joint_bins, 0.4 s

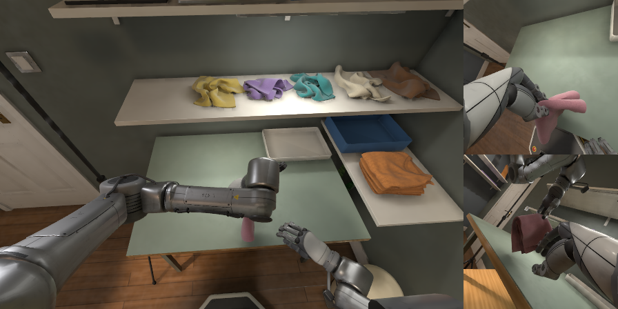R joints -18 46 -46 100 16 31 3, 359 -209 876, 52 53 -67, 47 47 74, 27, tips 15 29 134, 25 72 135, 6 72 135, -12 72 131. L joints 50 12 -78 111 39 -115 145, 439 -81 997, -21 -22 -95, -67 -68 30, 6, tips 16 -34 135, 25 -55 136, 6 -58 137, -11 -52 132. Torso joints 928. Base. Camera 131 -7 1623, 65 -4 -76, -6 -100 0

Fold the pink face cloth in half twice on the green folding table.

127 128 128 129 128 127 128 65 128 128 128 128 128 128 128 128 128 128 128 128 157 128 111 138 156 130 159 0 128 129 129 128 128 128 128 128 128 128 128 128 127 128 128 128
